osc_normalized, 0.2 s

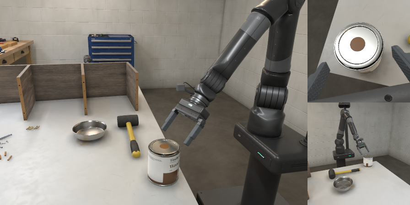R 557 216 152, 63 27 -72, 39 -92 0, 110. Camera 786 919 535, -20 -92 -35, -98 20 3

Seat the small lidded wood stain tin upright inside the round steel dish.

[0.060, 0.031, -0.132, 0.000, 0.000, 0.000, -1.00]
